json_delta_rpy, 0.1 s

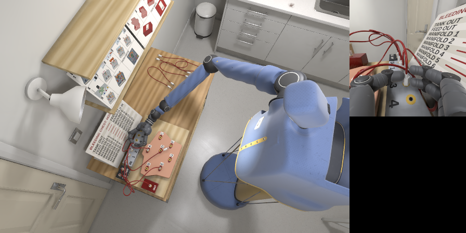R 820 160 908, 25 95 -18, 96 -27 -4, 10, tips 0 -18 158, 15 12 160, -15 16 159. Base. Camera 389 439 2438, 14 -35 -93, -93 -37 0

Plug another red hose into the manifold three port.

{"arm": {"position": {"x": -0.6, "y": -0.1, "z": 0.5}, "grip": 0.29, "thumb": {"thumb_x": 0.0, "thumb_y": -2.0, "thumb_z": 0.5}, "index": {"index_x": 0.0, "index_y": 6.0, "index_z": 0.3}, "middle": {"middle_x": 0.0, "middle_y": 3.0, "middle_z": 0.3}}}
